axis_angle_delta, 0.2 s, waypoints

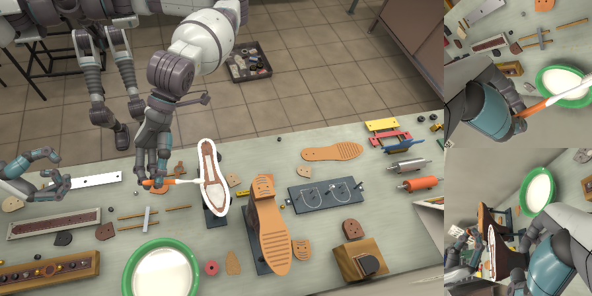R 841 0 299, -25 97 -1, 78 19 -59, 16, tips 24 33 133, 26 84 136, 9 54 93. L 945 211 318, 94 -15 -31, 33 62 71, 4, tips 21 -45 153, 31 -68 154, 6 -70 156. Base. Camera 1229 276 909, -48 16 -86, 27 96 3

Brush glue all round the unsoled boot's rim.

right position: 0.0 0.0 0.0; gripper: 1.6; thumb: 0.1 0.0 0.0; index: 0.0 0.0 0.0; middle: 0.0 0.0 -0.1
left position: 1.6 0.1 -0.5; rotation: -0.62 -0.77 0.16 0.6; gripper: 0.0; thumb: 0.3 -2.7 -1.1; index: -0.1 1.3 -0.6; middle: 0.0 1.0 -0.4
base: 0.0 0.0 0.0
